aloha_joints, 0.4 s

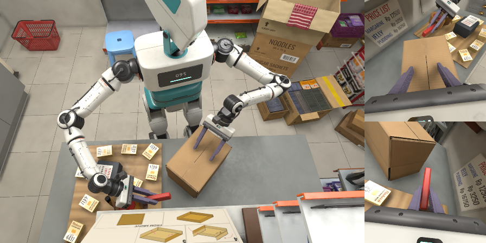R joints 59 63 -66 83 124 -51 -89, 576 -251 122, 37 72 -58, 92 -20 34, 22. L joints 76 42 -69 124 71 -68 25, 458 17 211, 38 -54 -75, -82 -58 -1, 78. Torso joints 354. Base. Camera 733 -180 1124, -44 14 -89, 29 96 1
[1.329, 0.739, -1.204, 2.159, 1.231, -1.182, 0.443, 0.61, 1.034, 1.097, -1.149, 1.445, 2.172, -0.895, -1.556, 0.17, 0.354, 0.000, 0.000, 0.000]

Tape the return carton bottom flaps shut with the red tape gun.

[1.324, 0.733, -1.215, 2.152, 1.229, -1.188, 0.442, 0.62, 0.760, 1.210, -0.896, 1.662, 2.552, -0.659, -1.772, 0.00, 0.354, 0.000, 0.000, 0.000]
